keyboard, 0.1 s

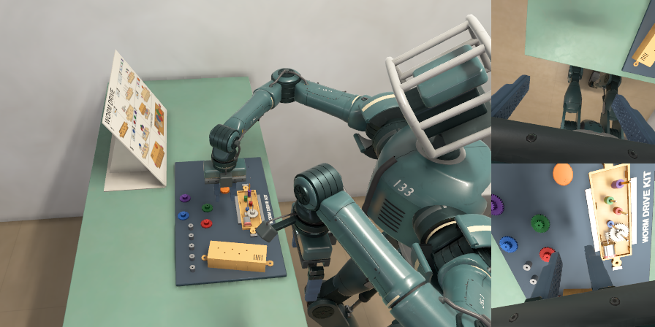R -37 951 939, 0 100 0, 99 0 13, 31. L 125 721 530, 0 100 0, -11 0 99, 110. Base. Camera 1047, 1 66 75, 100 -2 0

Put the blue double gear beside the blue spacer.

R> a23 z5
